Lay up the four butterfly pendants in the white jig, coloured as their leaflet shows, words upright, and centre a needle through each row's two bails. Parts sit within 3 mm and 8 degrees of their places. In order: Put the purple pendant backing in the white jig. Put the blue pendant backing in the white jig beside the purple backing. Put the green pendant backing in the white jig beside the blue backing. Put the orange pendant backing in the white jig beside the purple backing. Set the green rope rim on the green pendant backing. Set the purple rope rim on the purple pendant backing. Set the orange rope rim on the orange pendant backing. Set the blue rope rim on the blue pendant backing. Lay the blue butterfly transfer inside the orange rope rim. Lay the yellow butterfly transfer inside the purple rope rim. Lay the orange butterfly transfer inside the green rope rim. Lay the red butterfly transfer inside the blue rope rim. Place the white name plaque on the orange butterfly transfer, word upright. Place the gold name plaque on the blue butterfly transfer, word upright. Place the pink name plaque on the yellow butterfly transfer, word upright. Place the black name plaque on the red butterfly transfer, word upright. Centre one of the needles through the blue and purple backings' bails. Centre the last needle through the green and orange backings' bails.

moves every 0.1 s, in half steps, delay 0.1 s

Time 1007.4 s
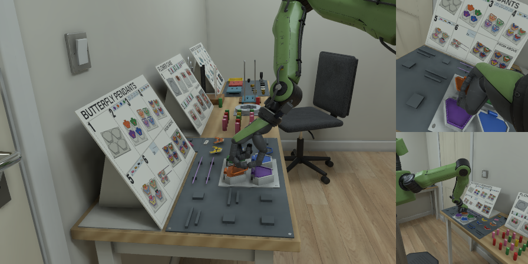C519 R528595457499597475402504520000t518539606i519553608m506544566r490541559e571487500

hold
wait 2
R498500500500498500500
R494500501500494500500
R491498504502490500500
R491498506502490502500
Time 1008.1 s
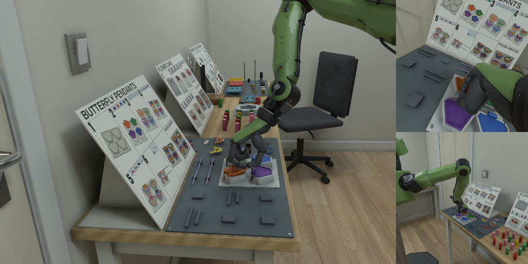C519 R527595457500597476401504516000t518539606i519553608m506544566r490541559e572486501

R493496506500490502500
R493496504500492500500
R495498503500494500500
hold
hold
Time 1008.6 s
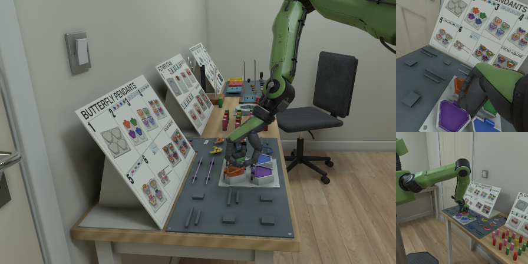C519 R526594458501597476401504510000t518539606i519553608m506544566r490541559e574487502

hold
R500504500
R500512500e498512498
R500518500e498518498
R500514498e498514498
hold
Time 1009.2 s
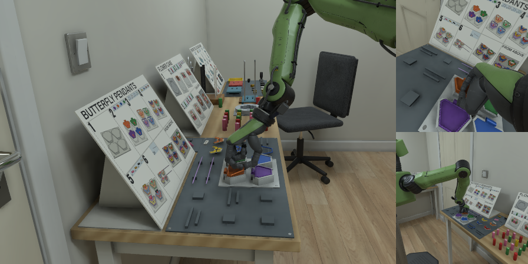C519 R526597459501597476401504510000t518538606i519553608m506544566r490541559e573490502

hold
hold
hold
Rm500500501
Rt500501499i500499499
